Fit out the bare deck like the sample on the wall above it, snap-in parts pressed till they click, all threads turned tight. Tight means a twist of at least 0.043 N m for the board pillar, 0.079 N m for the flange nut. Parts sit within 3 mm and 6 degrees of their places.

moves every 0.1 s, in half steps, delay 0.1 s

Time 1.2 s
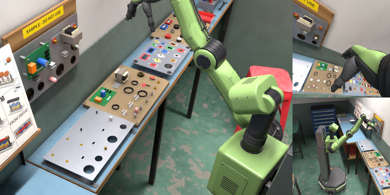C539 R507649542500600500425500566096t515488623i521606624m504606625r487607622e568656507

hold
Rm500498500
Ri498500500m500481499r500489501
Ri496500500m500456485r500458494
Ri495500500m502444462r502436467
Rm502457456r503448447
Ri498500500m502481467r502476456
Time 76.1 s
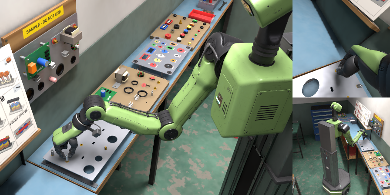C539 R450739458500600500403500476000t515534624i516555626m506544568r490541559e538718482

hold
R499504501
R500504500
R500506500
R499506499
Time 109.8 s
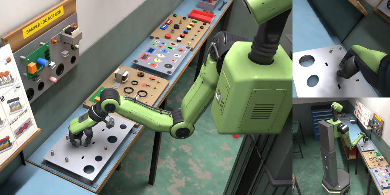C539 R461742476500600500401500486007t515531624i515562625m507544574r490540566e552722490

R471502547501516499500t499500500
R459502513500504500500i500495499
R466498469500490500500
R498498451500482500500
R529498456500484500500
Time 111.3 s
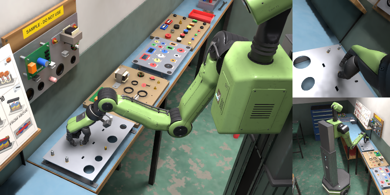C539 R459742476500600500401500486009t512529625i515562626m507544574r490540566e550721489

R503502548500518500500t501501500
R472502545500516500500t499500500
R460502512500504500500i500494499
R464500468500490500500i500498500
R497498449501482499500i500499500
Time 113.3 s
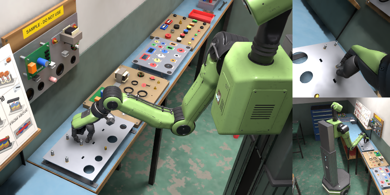C539 R460742483500600500400500496007t516532625i516563626m507544574r490540566e551722495

R497498449500482500500
R529500456500484500500
R542500491499498501500t511505500
R534500531500510500500
R503500548500518500500t501501500
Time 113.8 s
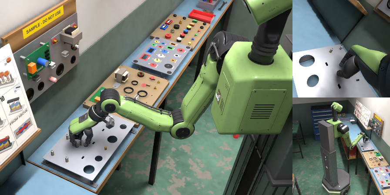C539 R461742476500600500401500487007t515531625i516562626m507544574r490540566e552722490

R472502545500518500500t499500500
R460502512501504499500
R464498468500488500500
R497498449500482500500
R529500456500484500500
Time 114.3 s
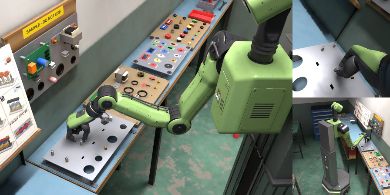C539 R456742480500600500400500492009t512529625i516562626m507544574r490540566e547720492

R542500491499498501500t511505500
R536500532500512500500
R503500548500518500500t501501500
R472502548501518499500
R476502535501512499500t499500500
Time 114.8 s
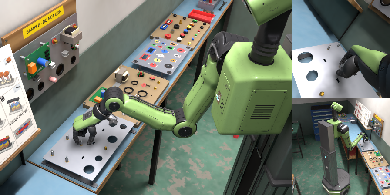C539 R462742480499600500400499493009t516532624i516567627m507544574r490540566e553722493

R490498513
hold
hold
R483500477500492500500
R473502456500484500500
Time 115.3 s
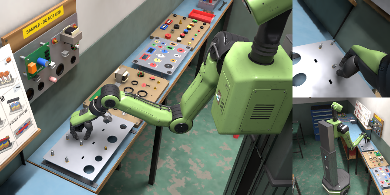C539 R459742485500600500400500498006t515532624i516562626m507544574r490540566e550721496

R497500449500482500500
R529500456500484500500
R542500488499496501500t511504500
R536500530500512500500
R503500548499518499500t501501500
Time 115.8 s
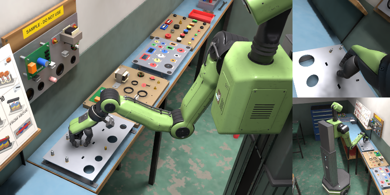C539 R461742476500600500401500486007t515531625i516562626m507544574r490540566e552722490

R469502545500516500500t499500500
R459502519501504499500
R467500473500490500500
R497498449500482500500
R529498453500484500500
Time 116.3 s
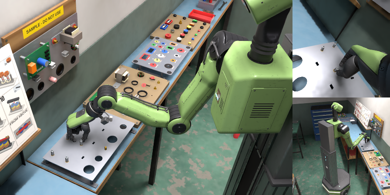C539 R456743481500600500400500492008t513530625i516562626m507544574r490540566e547720493

R542500491499498501500t511504501
R537500528500510500500
R509500531500512500500t502501500
R480502517t500500499
R476502504501500499500
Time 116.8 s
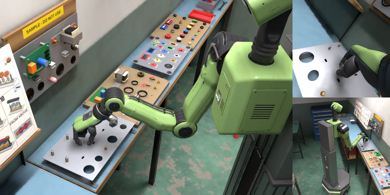C539 R463742478500600499400500491007t516532625i517564626m507544574r490540566e553722492

R480502494500496500500i498500499
R484500490
R487500496
R486498500500502500500t500501500i500501500
R483500503t500503500
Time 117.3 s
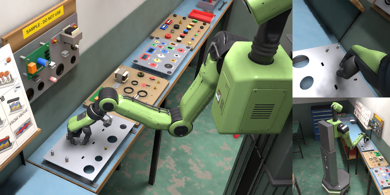C539 R458743478500600500401500490009t515529624i515562625m507544574r490540566e549721491

R483500503t500506500
R484500501t500509499
R486502500t499513498
R490502501t499516497
Rt499519496
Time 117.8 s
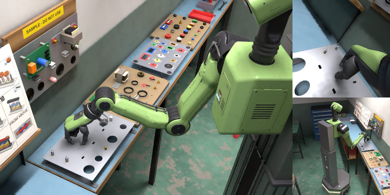C539 R455742478501600500400501491018t516520626i516562625m507544574r490540566e546720491

Rt499521496
Rt499523495
R492502500t499525494
R490502496t499526493
R489502494500498503500t499527492
R487502493t500529492
R487500493500498503500t501530491
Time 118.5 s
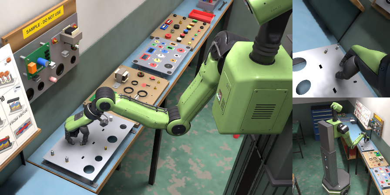C539 R456742478501600500400501490015t514523626i516562625m507544574r490540566e546720491

R486500494t502531491
Rt503532490
Rt504533489
Rt504534488
Rt504535488
R483500494500498503500t505536488
R482500490
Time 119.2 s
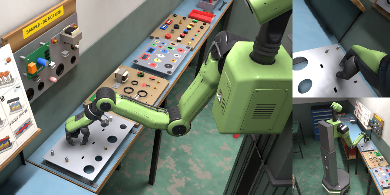C539 R456743478501600500401501489013t513525625i516562625m507544574r490540566e547720491

R480498489500498503500
R480498489500498503500
R491504494500498500500t500502499
R503500494500498500500t498481507
R513498490500496500500t498478508i500498500
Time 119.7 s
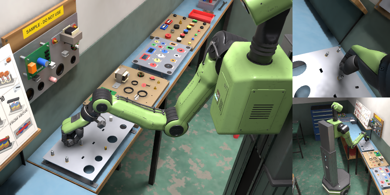C539 R453743476500600500401500487000t517555616i515564625m507544574r490540566e545719489

R518500487500494500500t498482505
R524502496500498500500t499491502
R526500508500502500500
R517498525500508500500
R507498532500512500500
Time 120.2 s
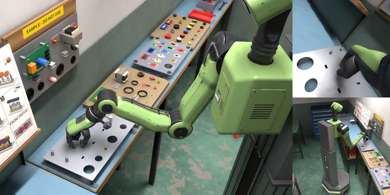C539 R458743475500600500401500485006t515532624i515563625m507544574r490540566e549721489

R500498523500508500500
hold
hold
hold
R497486500
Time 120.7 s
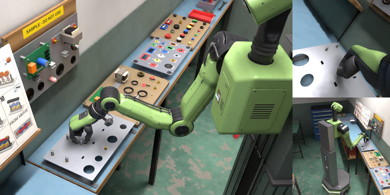C539 R459742479500600500400500491006t515532624i515562625m507544574r490540566e550721492

R494470500
R496464499
R499468499
R500482500
hold
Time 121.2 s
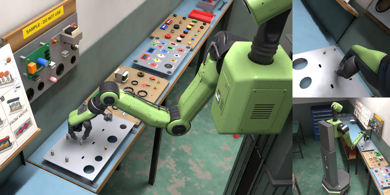C539 R459736479500600500400500491006t515532624i515562625m507544574r490540566e547720492

R500500500
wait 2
Rt500495501i499506501
Rt500482503i499520503
Rt500467501i499534500
Rt500462498i500536497
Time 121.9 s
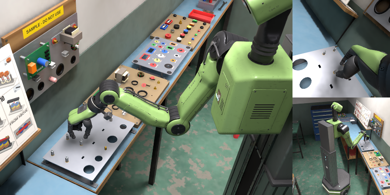C539 R459735479500600500400500491023t515522626i514575628m507544574r490540566e547720492

Rt500472496
Ri501512497
Ri501503499
hold
hold
hold
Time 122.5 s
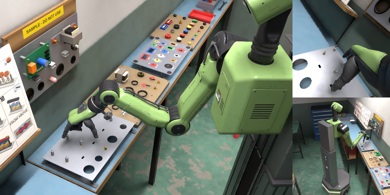C539 R459735479500600500400500491071t515488623i515605624m507544574r490540566e547720492

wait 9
R516498501503494506500t501511502i500490502
R531496503507488513500t501516501i500483499
R538498504511484517500t500516497i500484497
R541502504513482518500t500512492i500488490
R540504503513482518500t500512484i501488484
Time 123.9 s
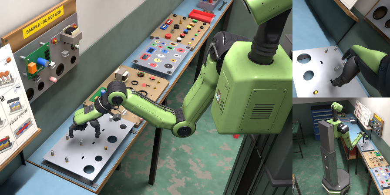C539 R464734480492600505402493483049t516503624i515589624m507544574r490540566e554723492

R540504503513484515500t501510486i501489487
R541506504514484514500t501512490i501490492
R541506504514484514500t500507497i499500500
R541504504514486514500t500512496i501491496m500500498r500500498
R541504504514486514500t500503499i500496499m500499500r500500501
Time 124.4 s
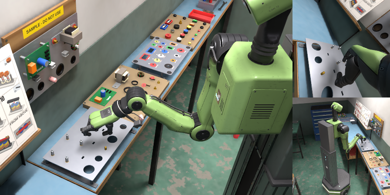C539 R474735481475596515408481466024t517520607i516574608m507544574r490540566e572726492

R541506504514486511500r500500501
R540506505516488510500i500500502m500500501
R540504505516488510500t501500500
R541504504516488510500t501508498i502491497m500500498r500500498
R541504504516488510500t500501500i500500499m500500501r500500499
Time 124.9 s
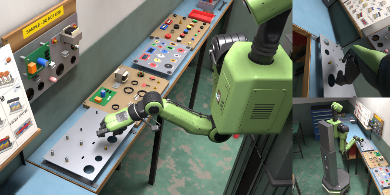C539 R485736483462589524415477452019t517523606i517570608m507544574r490540566e589726492

R533504504513492507500i500502500m500500501r499500500
Ri499505502r500500501
R503502500501500501500
hold
R500500500
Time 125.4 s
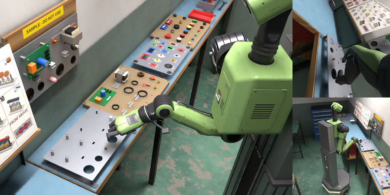C539 R491737484456585529420477444017t517524606i517570608m507544574r490540566e599724491

hold
hold
hold
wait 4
B500500496
B500500483
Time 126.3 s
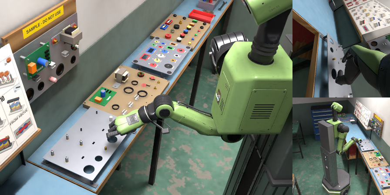C539 R491737484456585529420477445017t517524606i517570608m507544575r490540566e599724491

B500500465
R501500501 B500500449
R503500503 B500500440
B500500436
B500500439
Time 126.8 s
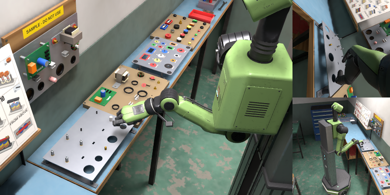C539 R498737502461585536412478459017t517524606i517570608m507544575r490540566e605724491

B500500448
B500500461
R499500499 B500500479
hold
R499500499
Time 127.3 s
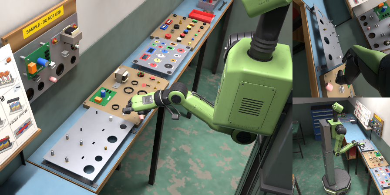C539 R506737517467585542407477472017t517524606i517570608m507544575r490540566e611724490

hold
hold
hold
R494490517504500507500
R489482537509502511500
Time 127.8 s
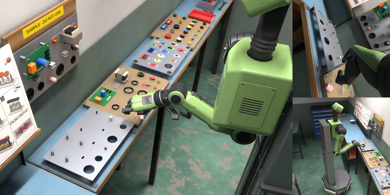C539 R506737517466584542407477472017t517524606i517570608m507544575r490540566e611724490

R490484547510502513500
R497490542509500511500
R513502524503500506500
R524516507497502500500
R530522498496502499500
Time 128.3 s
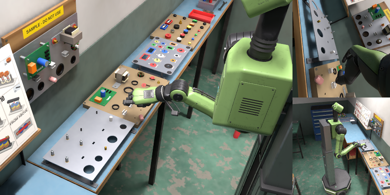C539 R506735526460579547409471471017t517524606i517570608m507544575r490540566e615723504

R531524497494502497500
R531524497494502497500
R530524496494502497500
R530522496494502497500
R525520497496502496500
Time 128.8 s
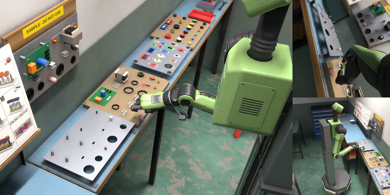C539 R515741525463582543408471475017t517524606i517570608m507544575r490540566e625720506

R514512497
R504504499
hold
R500500500
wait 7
R501500501
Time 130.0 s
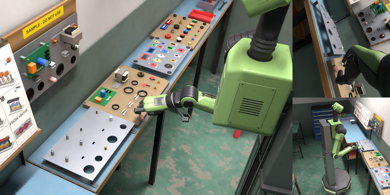C539 R517744524464583542407473475017t517524606i517570608m507544575r490540566e629718506

hold
hold
hold
R493514501
R489528503
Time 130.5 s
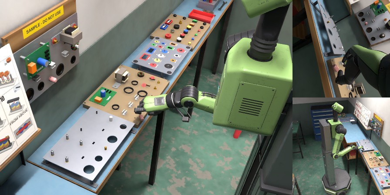C539 R517744525464583542407473475017t517524606i517570608m507544575r490540566e629718506

R489530503
R492524503
R492520503
R494518503
R497512500
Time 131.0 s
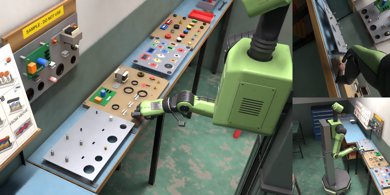C539 R515751526464583542407473475017t517524606i517570608m507544575r490540566e627719505

hold
hold
hold
Rt501505500i501495500
hold
Ri500495500
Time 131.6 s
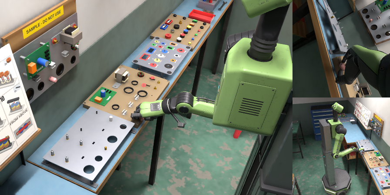C539 R514752526464583542407473475014t517526606i518568608m507544575r490540566e626719505

Ri500495500
Rt500501500i500495500
Rt500501500i501495500
Rt500503500i501495500
Rt500504500i500497500
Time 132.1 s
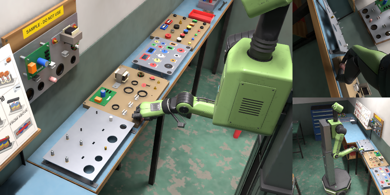C539 R514752526464583542407473475007t518530606i518561608m507544575r490540566e626719505

Rt500501500i500498499m500500499
Rt500503498i500496497m500500497r500500498
Rt500505497i501494496r500500497
Rt501505497m500500497
Rt500506498i501493498m500500497r500500497
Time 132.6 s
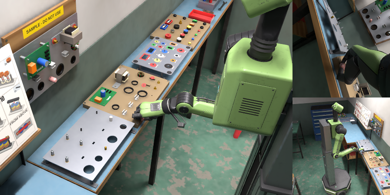C539 R515752526464583542407473475004t517532606i518559607m507544572r490540564e626719505

Ri501493497m500500497r500500497
Rt500505498m500500497
Rm500500497r500500497
hold
R497488503497502500500m500500497r500501497
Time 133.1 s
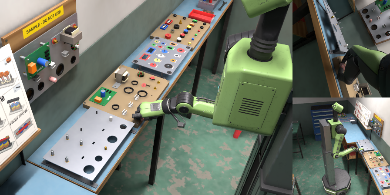C539 R515752526464583542407473475004t517532606i518559608m507544567r490540560e626719505

R494468506493504501500
R489458514483512503500m500500497r500501498
R480462526469524506500
R475468528465528507500
R479476524470524507500m500501499r500501499
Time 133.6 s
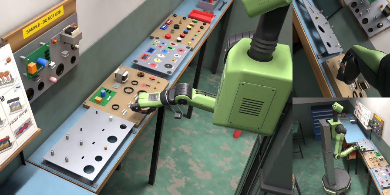C539 R511744529466589532406467493004t518532606i518559608m507544564r490542557e624720512

R487484516482514504500
R493492507493506501500
hold
hold
hold
